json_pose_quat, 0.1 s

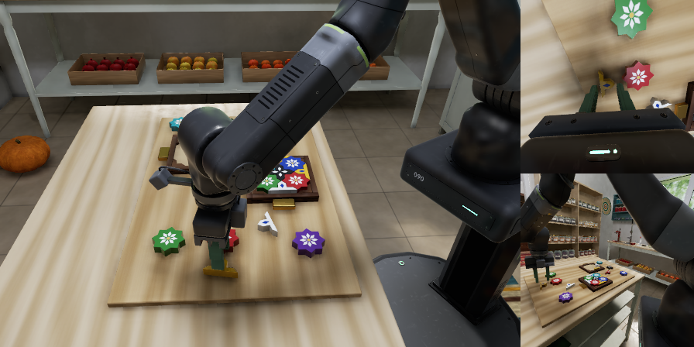R 659 -88 57, -1 0 -100, -62 -79 0, 35. Base. Camera 839 334 566, -42 -68 -60, -86 51 1
{"arm": {"position": [0.659, -0.088, 0.057], "rotation": [0.000, -0.945, 0.326, 0.003], "gripper": 0.035}, "base": [0.000, 0.000, 0.000]}

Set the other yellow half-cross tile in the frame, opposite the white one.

{"arm": {"position": [0.658, -0.088, 0.051], "rotation": [0.000, -0.945, 0.326, 0.002]}}
